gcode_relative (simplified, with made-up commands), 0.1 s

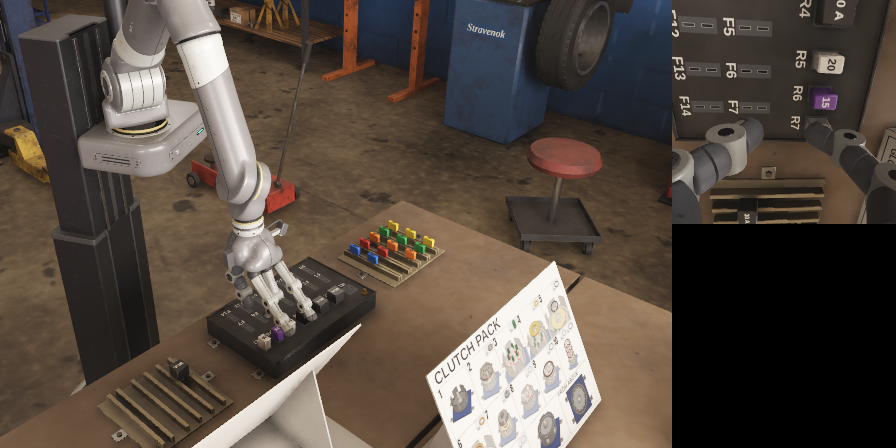R 447 -277 116, 6 -3 -100, 90 -44 7, 32, tips 0 -29 176, 30 124 157, 0 27 178, -30 122 159. Base. Camera 878 -1318 983, -21 83 -52, 97 26 2

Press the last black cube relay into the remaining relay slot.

G91 G1 X-14.0 Y-17.6 Z-0.1 A0.0 B0.0 C0.0 S33.1
M100 (ring) 0.0 1.1 -1.2
